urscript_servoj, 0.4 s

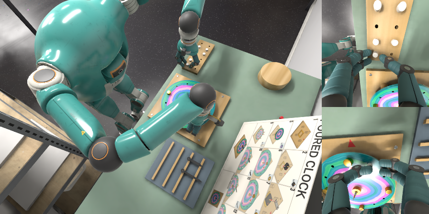R joints 110 47 -69 86 -88 92 -22, 557 -70 895, 2 4 -100, -9 -100 -4, 12, tips 0 -14 125, 12 15 130, -12 16 130. L joints 110 75 -77 129 -83 84 74, 398 179 881, 0 1 -100, 100 -8 0, 17, tips 0 18 145, 12 -17 147, -12 -16 146. Torso joints 389. Base. Camera 605 -329 1594, -27 33 -90, 88 46 -10
servoj([1.9267, 0.8179, -1.2114, 1.4932, -1.5365, 1.6008, -0.3820]) # right
rq_move(230) # right
set_thumb([0.000, -0.014, 0.125]) # right
set_index([0.012, 0.015, 0.130]) # right
set_middle([-0.012, 0.016, 0.130]) # right
servoj([1.9267, 1.3172, -1.3441, 2.2496, -1.4408, 1.4636, 1.2830]) # left
rq_move(221) # left
set_thumb([0.000, 0.018, 0.145]) # left
set_index([0.012, -0.017, 0.147]) # left
set_middle([-0.012, -0.016, 0.146]) # left
set_torso([0.389])
set_base([0.000, 0.000, 0.0000])

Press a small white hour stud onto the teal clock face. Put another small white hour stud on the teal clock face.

servoj([1.9141, 0.8109, -1.2273, 1.4848, -1.5461, 1.6006, -0.3863]) # right
rq_move(210) # right
set_thumb([0.000, -0.024, 0.137]) # right
set_middle([-0.012, 0.016, 0.131]) # right
servoj([1.9288, 1.3145, -1.3434, 2.2426, -1.4381, 1.4660, 1.2790]) # left
rq_move(220) # left
set_middle([-0.012, -0.016, 0.147]) # left
